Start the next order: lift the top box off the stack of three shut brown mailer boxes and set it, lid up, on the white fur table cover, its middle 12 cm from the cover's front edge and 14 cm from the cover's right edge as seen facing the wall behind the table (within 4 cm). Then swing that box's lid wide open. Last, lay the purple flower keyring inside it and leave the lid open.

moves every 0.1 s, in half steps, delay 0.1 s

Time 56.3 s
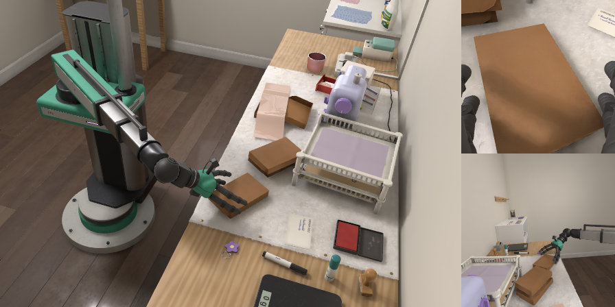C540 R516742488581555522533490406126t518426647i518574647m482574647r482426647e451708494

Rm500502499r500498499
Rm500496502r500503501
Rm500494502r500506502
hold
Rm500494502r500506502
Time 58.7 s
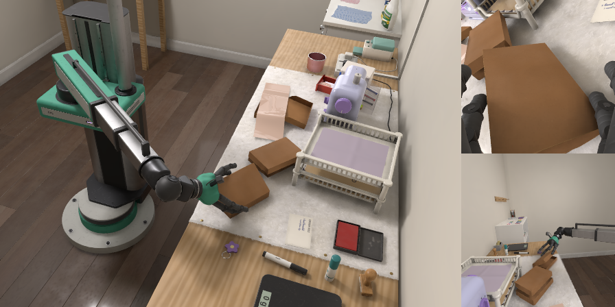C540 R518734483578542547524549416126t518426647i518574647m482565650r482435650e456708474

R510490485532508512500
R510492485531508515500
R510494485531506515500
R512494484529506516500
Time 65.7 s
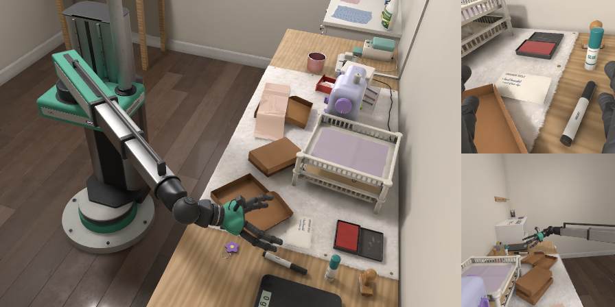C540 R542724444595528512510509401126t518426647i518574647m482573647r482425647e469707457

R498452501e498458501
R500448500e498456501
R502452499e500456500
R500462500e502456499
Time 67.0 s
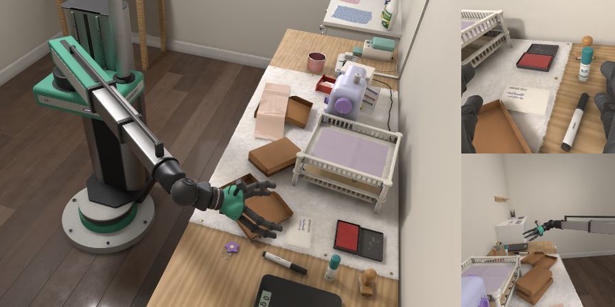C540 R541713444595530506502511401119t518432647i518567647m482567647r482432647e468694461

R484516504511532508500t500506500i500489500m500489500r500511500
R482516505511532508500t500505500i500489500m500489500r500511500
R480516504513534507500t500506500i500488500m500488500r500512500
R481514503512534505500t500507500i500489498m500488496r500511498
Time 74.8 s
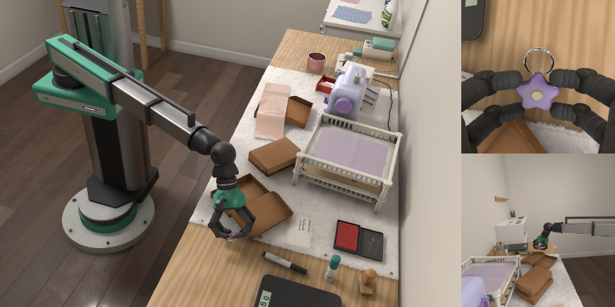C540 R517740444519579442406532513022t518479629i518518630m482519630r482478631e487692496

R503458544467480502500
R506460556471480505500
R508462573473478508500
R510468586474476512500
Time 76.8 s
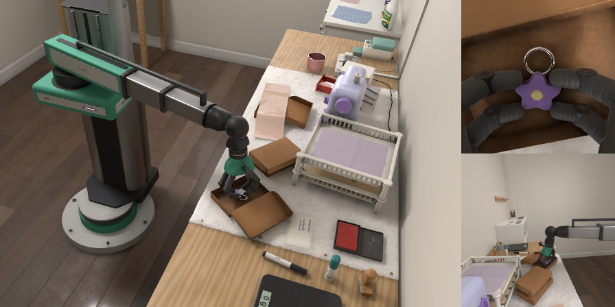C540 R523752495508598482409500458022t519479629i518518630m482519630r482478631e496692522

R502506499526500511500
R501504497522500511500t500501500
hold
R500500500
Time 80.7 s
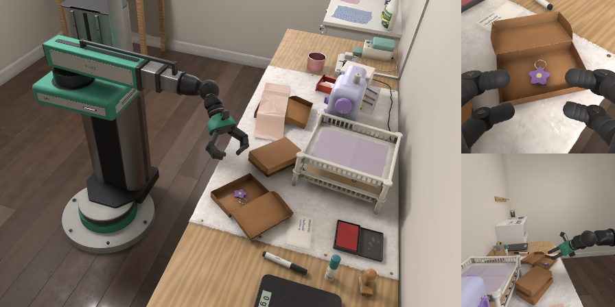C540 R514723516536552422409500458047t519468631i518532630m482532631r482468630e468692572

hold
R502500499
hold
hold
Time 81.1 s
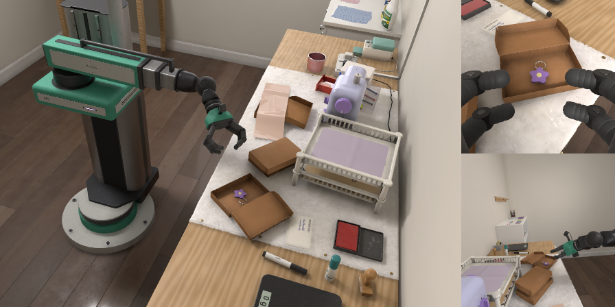C540 R513722517536550421409500458047t519468631i518532630m482532631r482468630e467692574

hold
hold
hold
hold
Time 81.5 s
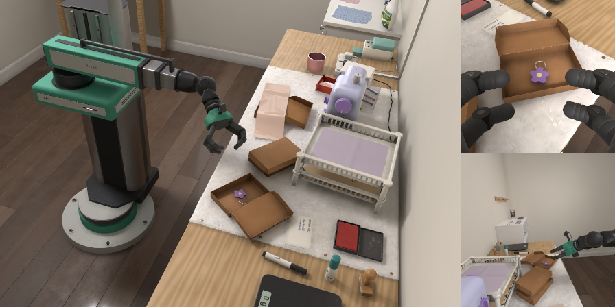C540 R513722517536550421409500458047t519468631i518532630m482532631r482468630e467692574

hold
hold
hold
hold
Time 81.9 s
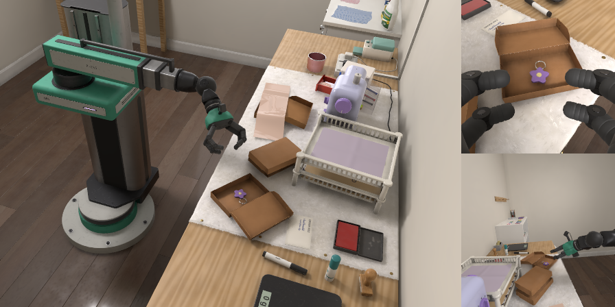C540 R513722517536550421409500458047t519468631i518532630m482532631r482468630e467692574

done
